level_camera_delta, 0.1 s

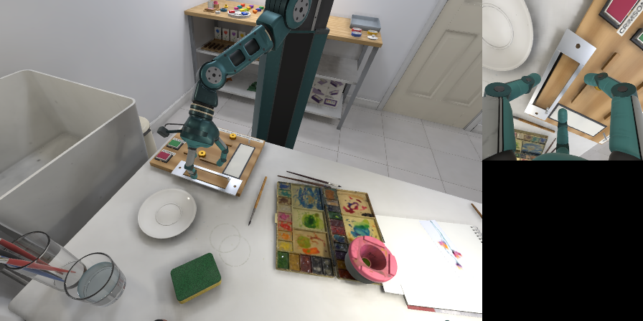R -90 477 442, -1 100 -4, 35 4 93, 81, tips 0 -49 152, 42 24 153, -42 24 152. Base. Camera 539, 4 72 69, 100 -5 0

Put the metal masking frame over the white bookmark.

R500522500500500500501t500500500i500500500m500500500
